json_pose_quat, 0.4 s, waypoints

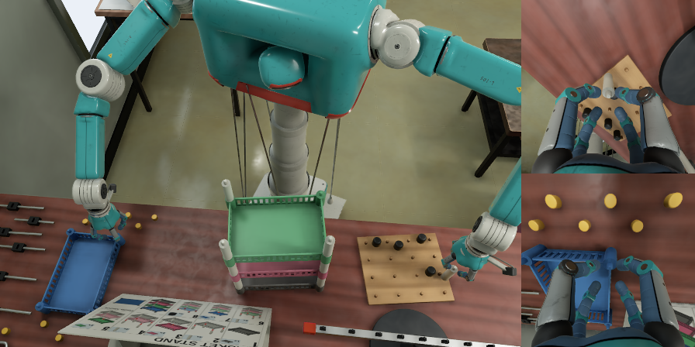R 554 -344 80, 11 -4 -99, 45 89 2, 35, tips 0 -24 123, 24 0 123, 0 25 123, -25 0 123. L 266 595 116, 0 0 -100, 86 51 0, 31, tips 0 22 123, 22 0 123, 0 -22 123, -23 0 123. Base. Camera 788 326 1168, -46 -27 -85, -42 91 -6
{"right": {"position": [0.554, -0.344, 0.080], "rotation": [0.060, 0.229, 0.971, -0.006], "gripper": 0.035, "thumb": [0.000, -0.024, 0.123], "index": [0.024, 0.000, 0.123], "middle": [0.000, 0.025, 0.123], "ring": [-0.025, 0.000, 0.123]}, "left": {"position": [0.266, 0.595, 0.116], "rotation": [0.002, 0.496, 0.868, -0.001], "gripper": 0.031, "thumb": [0.000, 0.022, 0.123], "index": [0.022, 0.000, 0.123], "middle": [0.000, -0.022, 0.123], "ring": [-0.023, 0.000, 0.123]}, "base": [0.000, 0.000, 0.000]}

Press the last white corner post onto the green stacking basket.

{"right": {"position": [0.554, -0.343, 0.080], "middle": [0.000, 0.024, 0.123], "ring": [-0.024, 0.000, 0.123]}, "left": {"position": [0.267, 0.595, 0.099], "rotation": [0.002, 0.495, 0.869, -0.001], "gripper": 0.030, "middle": [0.000, -0.021, 0.123]}}
